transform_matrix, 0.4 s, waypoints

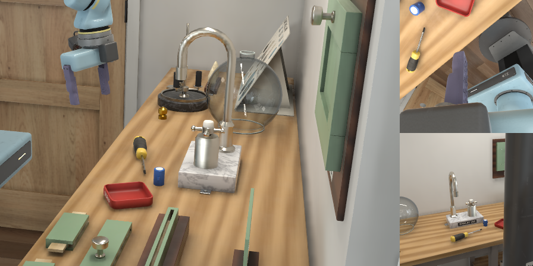R 472 -150 1086, 16 1 -99, -54 -84 -9, 69. Base. Camera 791 -1356 1415, -9 94 -32, 99 12 6
matrix: 0.830 -0.535 0.157 0.472 -0.543 -0.839 0.012 -0.150 0.125 -0.095 -0.988 1.086; gripper: 0.069
base: 0.000 0.000 0.000

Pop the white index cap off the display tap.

matrix: 0.928 -0.287 0.237 0.543 -0.286 -0.957 -0.042 -0.083 0.239 -0.029 -0.971 1.067; gripper: 0.041
